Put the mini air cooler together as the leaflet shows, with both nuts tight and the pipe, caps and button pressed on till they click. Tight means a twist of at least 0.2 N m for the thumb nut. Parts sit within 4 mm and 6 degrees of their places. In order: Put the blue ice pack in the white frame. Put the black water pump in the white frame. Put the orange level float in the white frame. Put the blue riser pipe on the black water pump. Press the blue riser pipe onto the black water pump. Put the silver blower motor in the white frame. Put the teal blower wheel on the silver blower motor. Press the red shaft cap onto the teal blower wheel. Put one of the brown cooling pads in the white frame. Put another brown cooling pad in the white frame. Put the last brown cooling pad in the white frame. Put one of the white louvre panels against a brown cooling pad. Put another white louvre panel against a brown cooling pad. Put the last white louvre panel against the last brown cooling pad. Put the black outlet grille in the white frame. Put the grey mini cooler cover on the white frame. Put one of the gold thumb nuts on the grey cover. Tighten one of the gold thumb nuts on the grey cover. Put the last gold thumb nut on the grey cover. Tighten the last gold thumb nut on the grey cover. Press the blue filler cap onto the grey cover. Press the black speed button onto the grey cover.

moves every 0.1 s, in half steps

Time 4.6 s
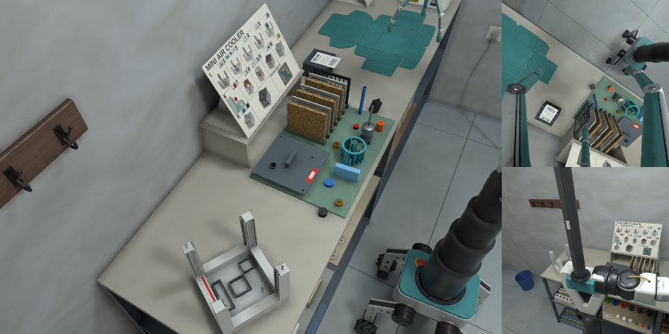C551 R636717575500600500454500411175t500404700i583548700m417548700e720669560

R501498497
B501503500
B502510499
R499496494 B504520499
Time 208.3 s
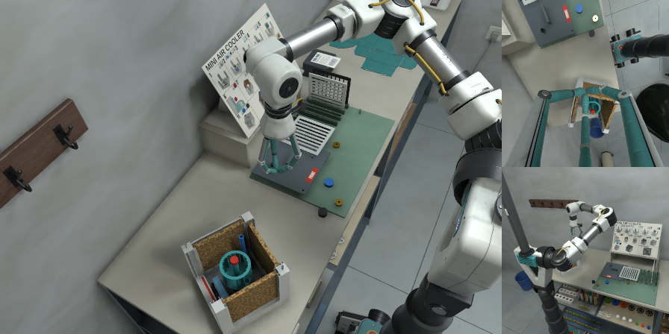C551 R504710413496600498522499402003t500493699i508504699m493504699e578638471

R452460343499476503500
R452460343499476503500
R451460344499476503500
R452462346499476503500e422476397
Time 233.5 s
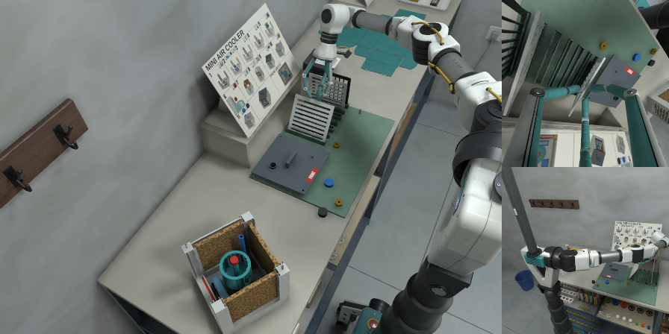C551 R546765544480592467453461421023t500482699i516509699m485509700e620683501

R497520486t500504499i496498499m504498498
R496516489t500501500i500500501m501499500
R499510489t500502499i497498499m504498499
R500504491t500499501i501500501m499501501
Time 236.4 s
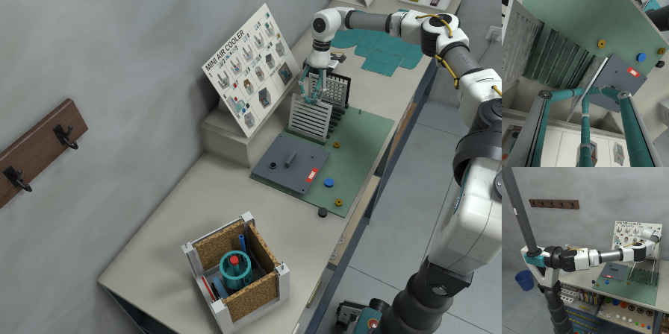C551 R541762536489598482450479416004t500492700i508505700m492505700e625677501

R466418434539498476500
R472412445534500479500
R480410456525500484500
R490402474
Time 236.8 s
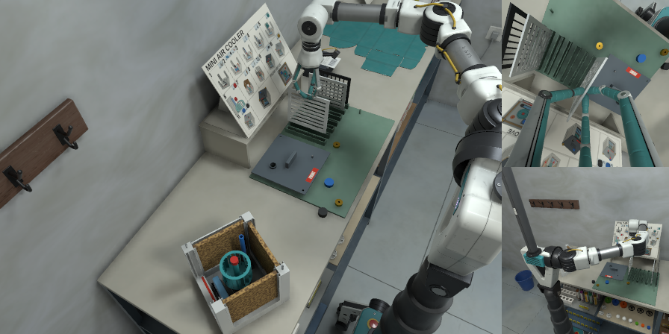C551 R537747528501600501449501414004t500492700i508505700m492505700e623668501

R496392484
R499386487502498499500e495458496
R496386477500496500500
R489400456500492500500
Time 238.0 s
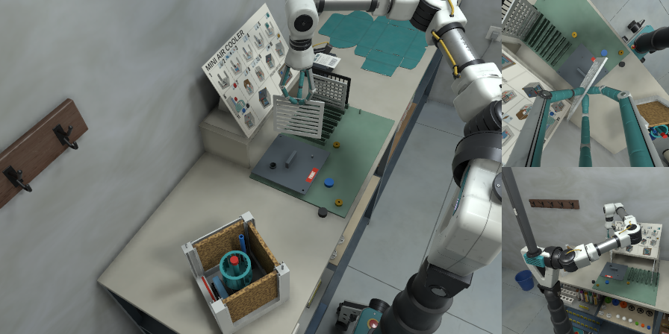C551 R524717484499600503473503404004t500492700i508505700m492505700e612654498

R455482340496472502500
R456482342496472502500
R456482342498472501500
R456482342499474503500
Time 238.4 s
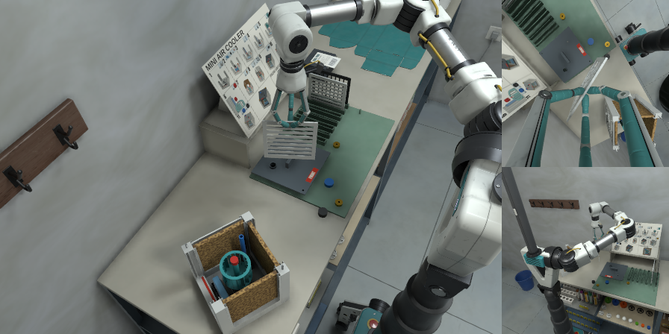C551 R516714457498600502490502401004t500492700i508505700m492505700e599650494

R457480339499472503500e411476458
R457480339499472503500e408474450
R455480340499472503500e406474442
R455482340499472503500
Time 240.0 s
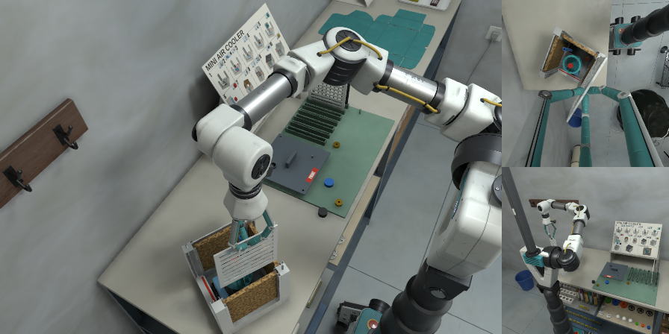C551 R486705359493600500548503412004t500492700i508505700m492505700e542639434

R493530472499496503500
R497526486
R501516493
R503506496
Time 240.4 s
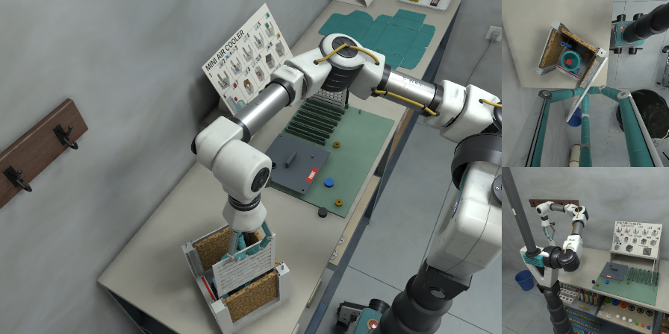C551 R485709357493600499549503413004t500492700i508505700m492505700e540641431

hold
hold
hold
hold
R503500496
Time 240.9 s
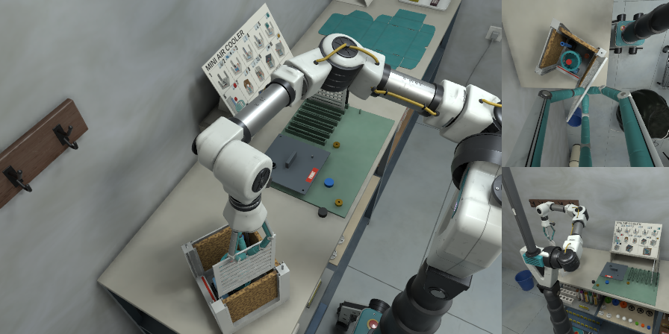C551 R485710357493600499549503413004t500492700i508505700m492505700e540642432

R504504495
R503510494
R503514494499500503500
R505514493
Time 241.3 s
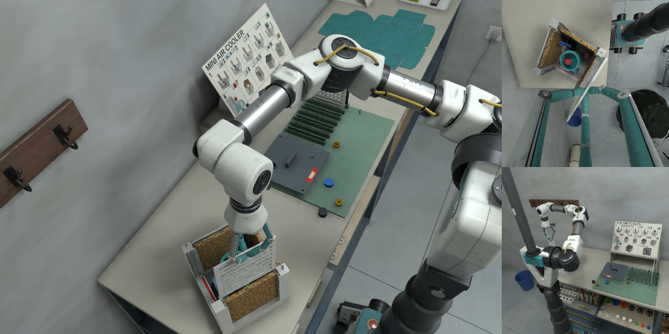C551 R486711356492600499549503413004t500492700i507504700m493504700e540642432

R506512494
R504510495
R503508496
hold
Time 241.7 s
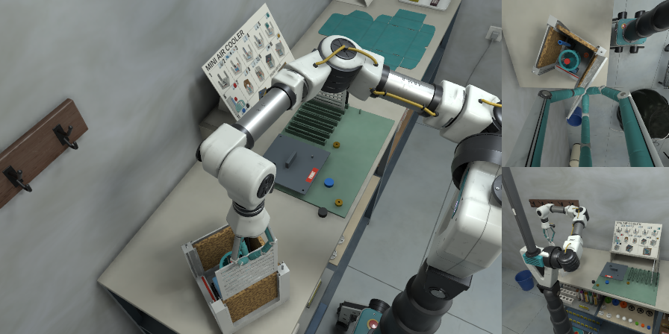C551 R486713356491600499548503413003t500492700i507504700m493504700e540643432

R503502496501500502500
hold
hold
hold
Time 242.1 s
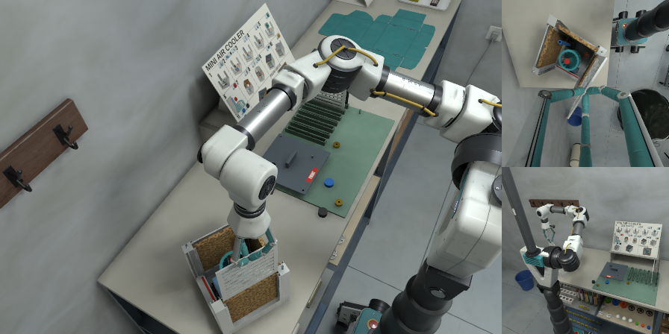C551 R486714356491600499548504413003t500492700i507504700m493504700e540643432

hold
hold
hold
R503498496499500503500
hold
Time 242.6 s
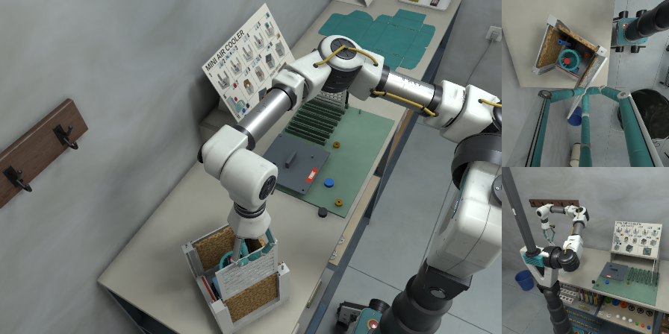C551 R486714356490599499548504413003t500492700i507504700m493504700e540643432

R503498496498500505500
R504498498
R504498498498500505500
R504498498497500504500
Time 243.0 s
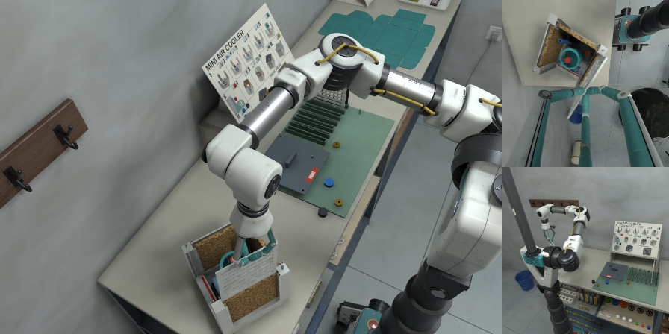C551 R486714356487599498548504413003t500492700i507504700m493504700e540643434

R503498496497500504500
hold
hold
hold
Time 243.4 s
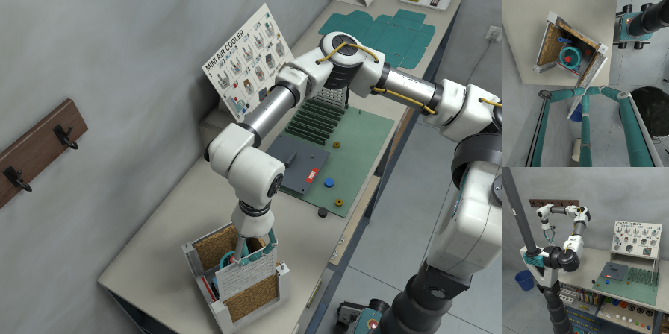C551 R486714355486599497548504412003t500492700i507504700m493504700e541643435

hold
hold
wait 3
R501500497
hold
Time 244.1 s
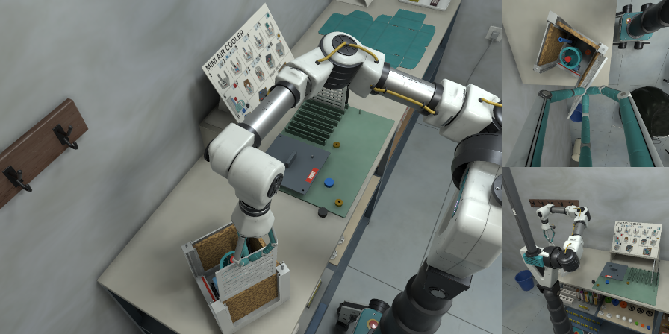C551 R486714356486599497548504412003t500492700i507504700m493504700e541643435

hold
R503500494
R505500493
R507502487499500503500
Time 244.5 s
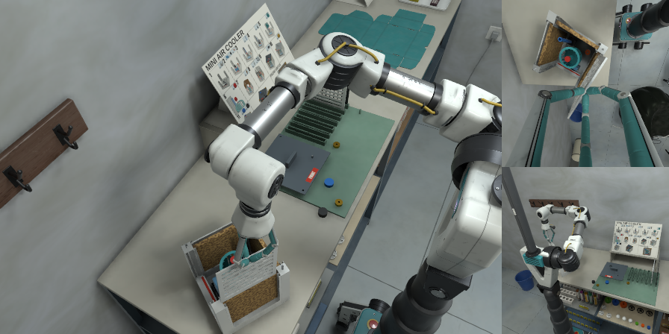C551 R487714355486599497548504412003t500492700i507504700m493504700e541643435

R507502487
R507502487
R505502488
R504506491
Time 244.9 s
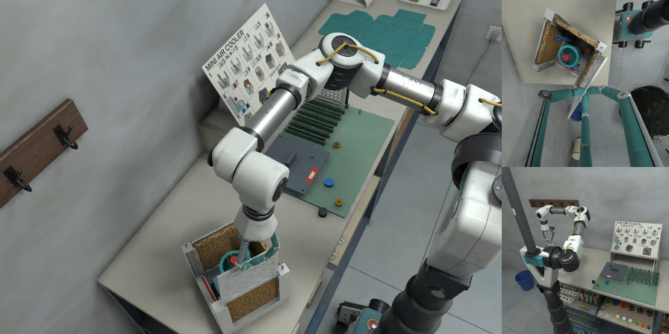C551 R487715353485599497548504412003t500492700i507504700m493504700e541643434

R503510494
R506510499
R508506502
R514502504
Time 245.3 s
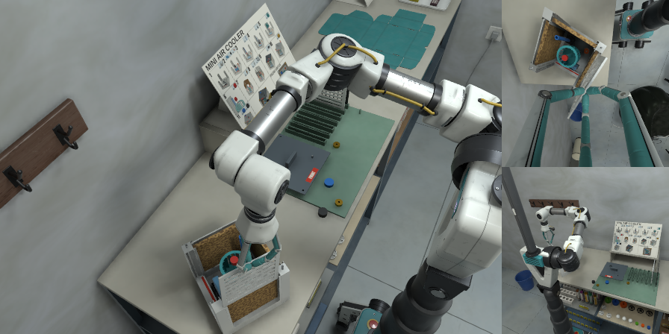C551 R488717353485599497548504412003t500492700i507504700m493504700e540644435

R516500505
R514500504
hold
hold
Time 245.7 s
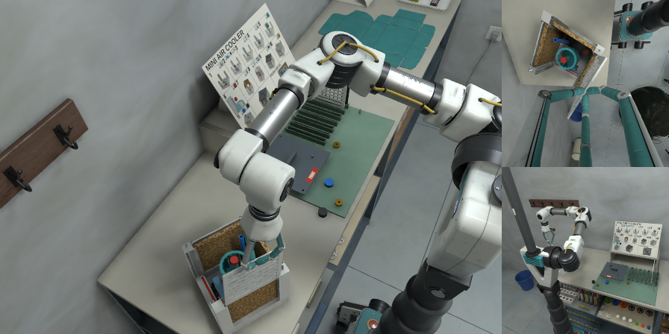C551 R490717355485599496548504412003t500492700i507504700m493504700e541643436

R502498499
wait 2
R497486495
R491476491
R489472492
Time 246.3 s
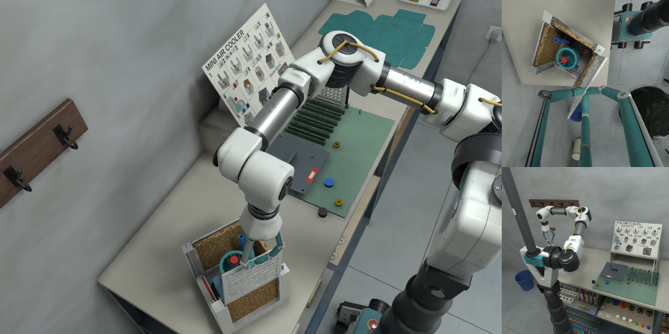C551 R490716355485599496548504412003t500492700i507504700m493504700e541643436

R491478496
R490484503
R491488509
R493492508
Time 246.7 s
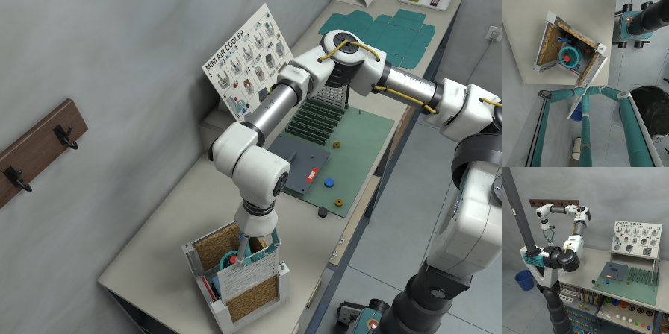C551 R488712355485599496548504412003t500492700i507504700m493504700e541642435

R497494506
hold
hold
hold
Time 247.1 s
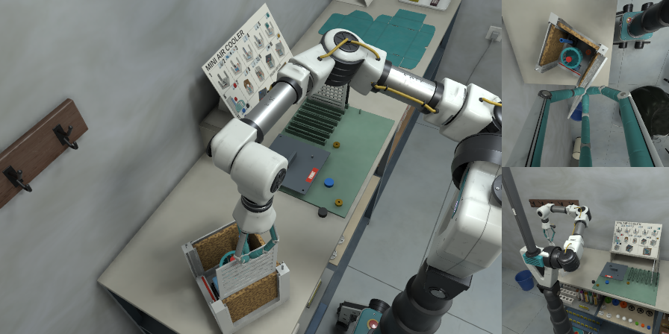C551 R487712356485599496548504412003t500492700i507504700m493504700e542642436

R502500495
R502502495498500501500
R500504496497500504500
R501504497
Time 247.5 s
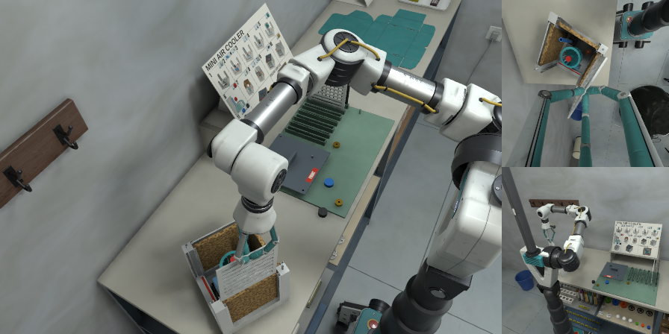C551 R487712356485599496548504412003t500492700i507504700m493504700e542642437

R501504497497500504500
hold
R500502496497500504500
R500502496
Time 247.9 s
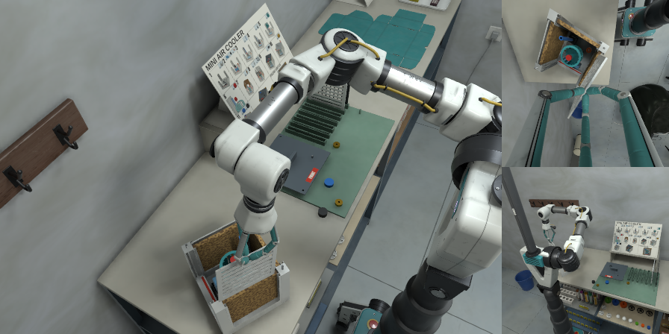C551 R487713356483598495548503412003t500492700i507504700m493504700e542643438

hold
hold
R501500497
hold
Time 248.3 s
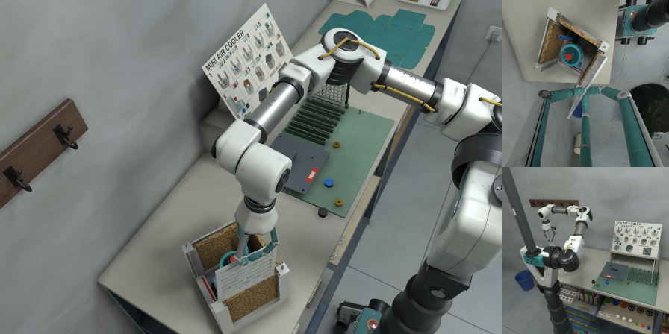C551 R486714356482598494548503412003t500492700i507504699m493504700e542643438

hold
R502500495
R504500491498502501500
R505502488
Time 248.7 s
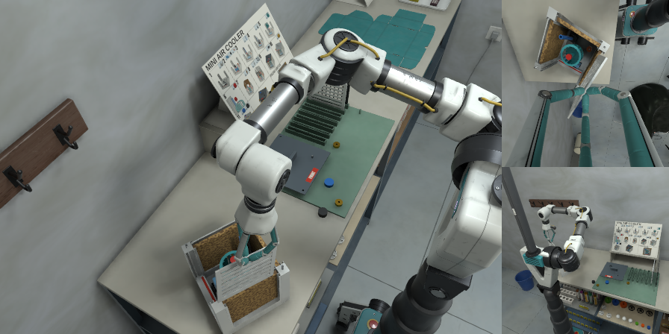C551 R486714355482598494548503412003t500492700i507504700m493504700e542643438

R507504487499502503500
R505504488
R505504488499500503500
R502506492
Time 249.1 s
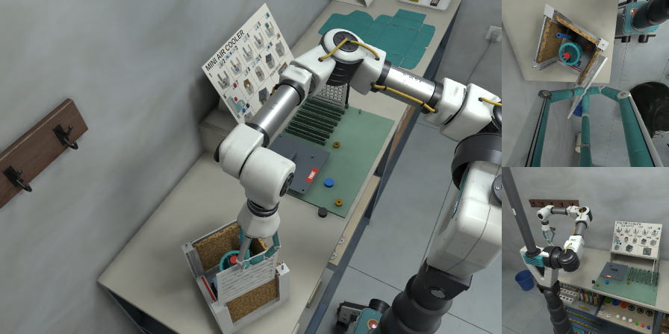C551 R487715354480598493547503412003t500492700i507504699m493504700e542643438

R504510495
R506510499
R509506500
R513502502
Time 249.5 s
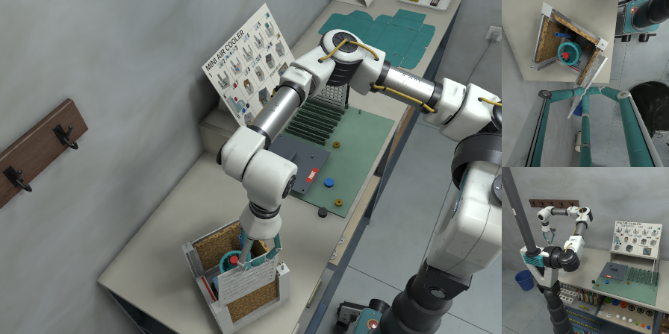C551 R488716354480598493547503412003t500492700i507504699m493504700e542644439

R515500506
R512500505
R508498502
hold
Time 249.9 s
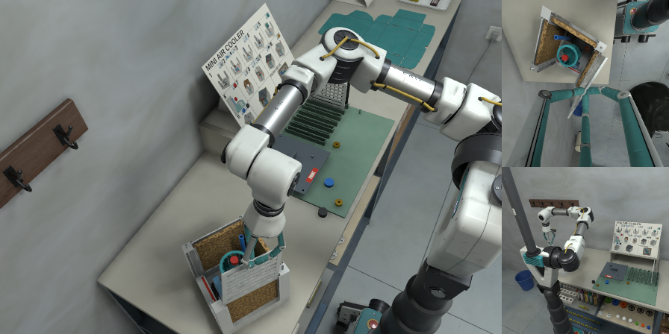C551 R490717355480598493547503412003t500492700i507504699m493504700e543644440

hold
hold
R497504495503500496500
R492508490503500494500
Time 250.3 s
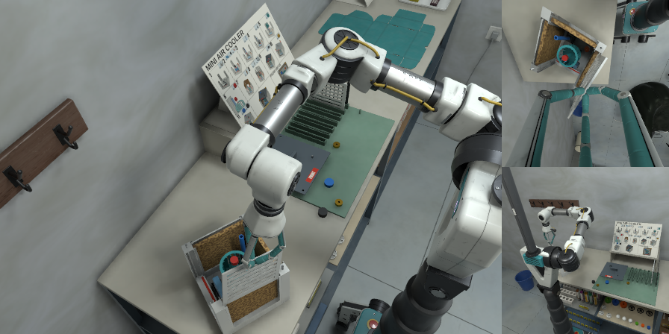C551 R490717355480598493547503412003t500492700i507504699m493504700e543644440

R489512488505500493500
R486512487505500493500
R490508490
R494504494
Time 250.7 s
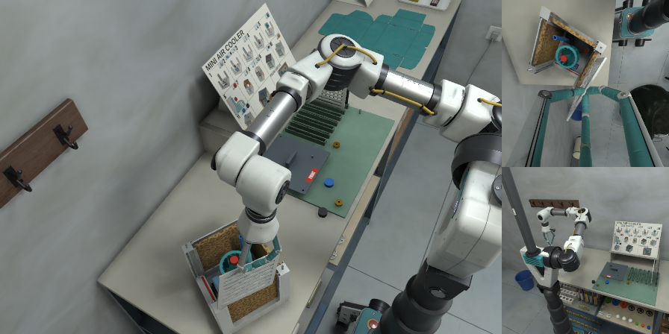C551 R488719354485599496547503412003t500492700i507504700m494504699e540645436

hold
hold
R500500496
R500500496
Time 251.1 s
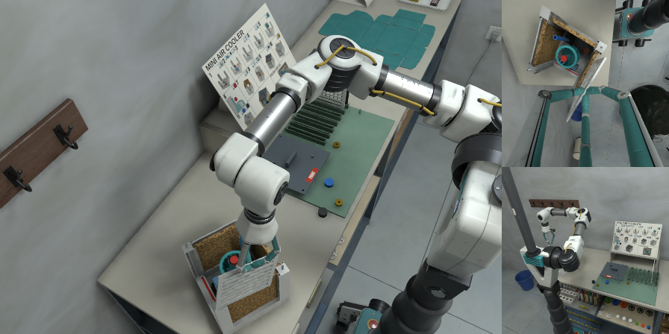C551 R488719354485599496547503412003t500492700i507504700m494504699e540645435

hold
R498498496
R494488494
R491478491
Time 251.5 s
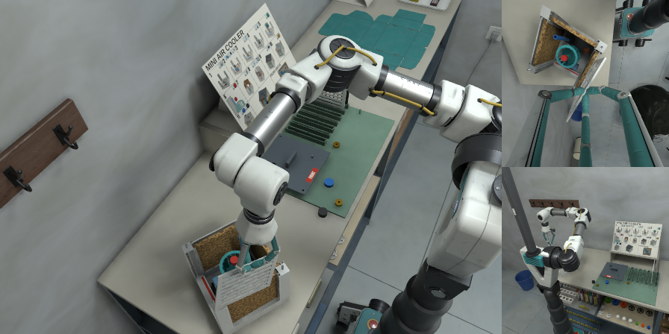C551 R487719354485599496547503412003t500492700i507504700m494504699e540645435

R491474491
R493478495
R493484504
R492488511
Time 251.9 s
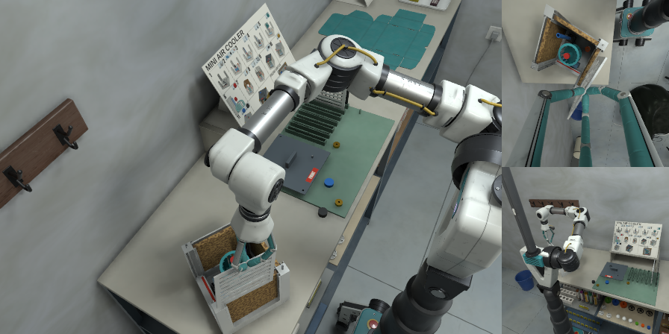C551 R485715353485599496547503412003t500492700i507504699m493504700e540644434

R494492510
R497494506
hold
hold
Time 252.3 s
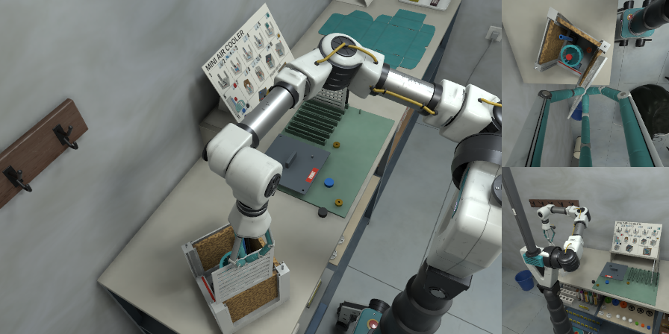C551 R484714355485599496547503412003t500492700i507504699m493504700e541644435

hold
hold
R505500497
R508500498
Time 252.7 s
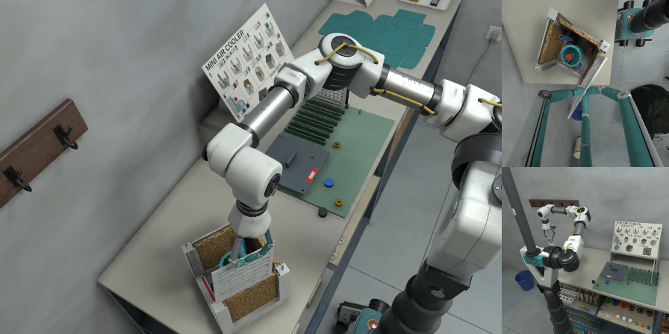C551 R484714355485599496547503412003t500492700i507504699m493504700e541644435

R511502499
R509502500501500502500
R508502498
R506500499
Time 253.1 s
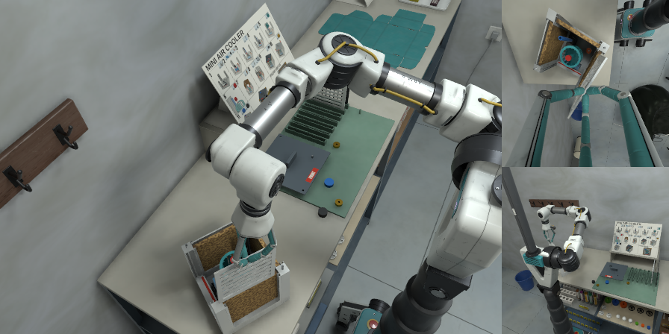C551 R486715355484599496547504412003t500492700i507504699m493504700e541643436

R506500499
hold
R504500498502498499500
hold
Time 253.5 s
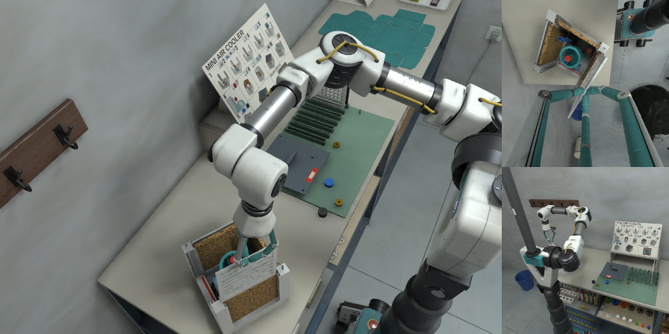C551 R486715356484599496547504412003t500492700i507504699m493504700e541643436

hold
R503498496
hold
hold
R503498496499500503500
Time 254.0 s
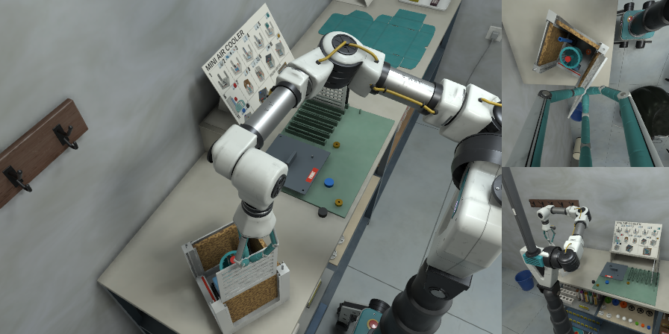C551 R487715356485599496548504412003t500492700i507504699m493504700e541643436

hold
R501498497498500505500
R501498497498502505500
R501498497498502505500
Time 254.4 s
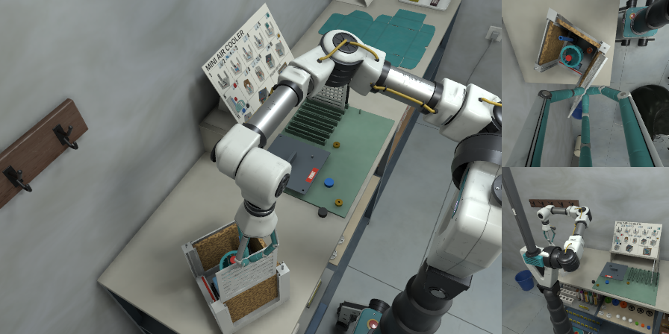C551 R486715356482598496547505412003t500492700i507504699m493504700e542643437

R503498496498500505500
hold
R501498497499500503500
R501498497
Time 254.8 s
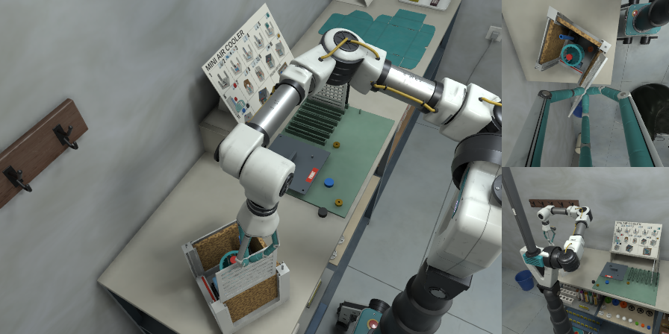C551 R486715356480598495547505412003t500492700i507504699m493504700e542643438

hold
R501498497501500502500
hold
hold
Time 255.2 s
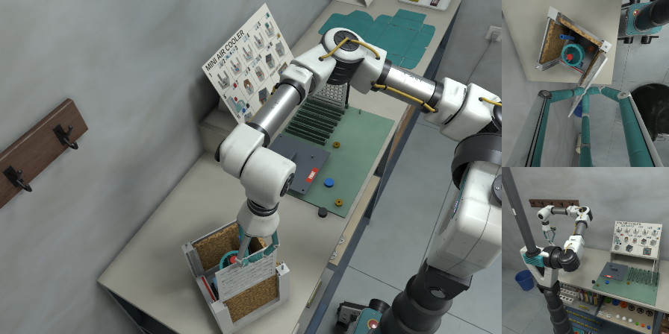C551 R486715356479598495547506412003t500492700i507504699m493504700e542643438

hold
R503500494
R505502488
R507504484
R508504482500498500500
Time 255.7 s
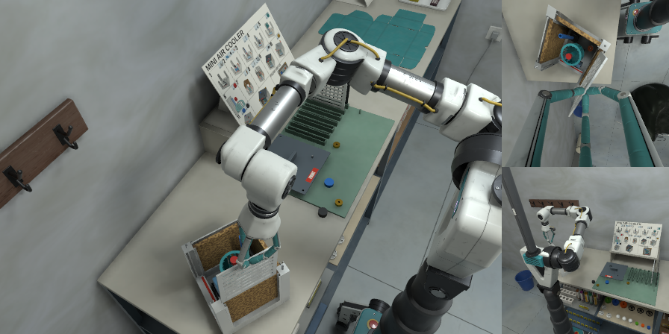C551 R487716354479598495547506412003t500492700i507504699m493504700e542643437

R507504484
R507504487
R504508491
R503512494
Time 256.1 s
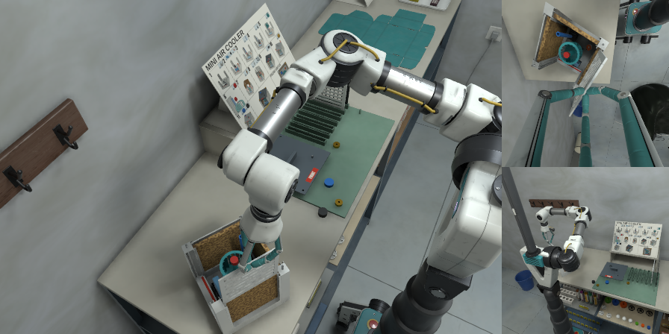C551 R488716353479598495548506412003t500492700i506504699m493504700e541643437

R504512498
R506512503
R510510506
R516508507
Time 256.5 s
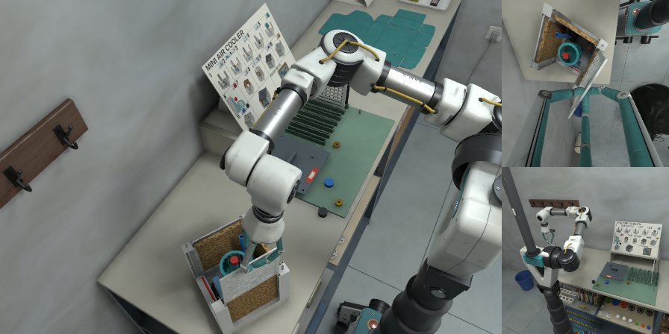C551 R489717353479598495548506412002t500492700i505504699m493504700e542643437

R515506506
hold
hold
hold
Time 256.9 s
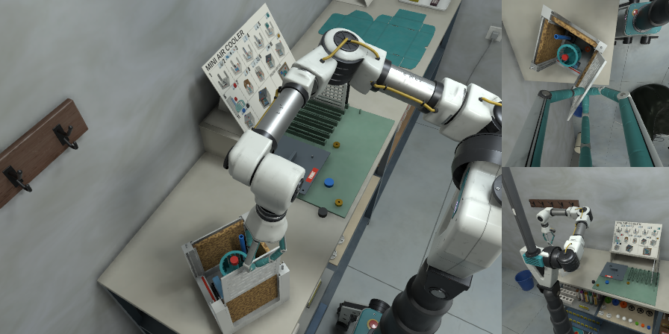C551 R490718354479598495548506412002t500492700i505504699m493504700e542643439

hold
R498490496
R493480495
R490476494
R489476497
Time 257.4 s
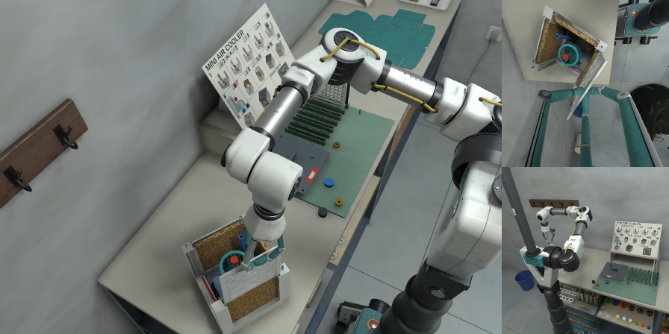C551 R489716354479598495548505412002t500492700i506504699m493504700e542642438

R492482502
R491486509
R494492510
hold
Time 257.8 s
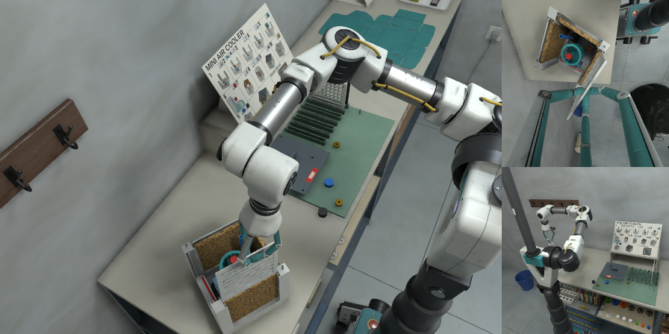C551 R487713355479598495548505412002t500492700i506504699m493504700e543642438

hold
R501498497
hold
hold
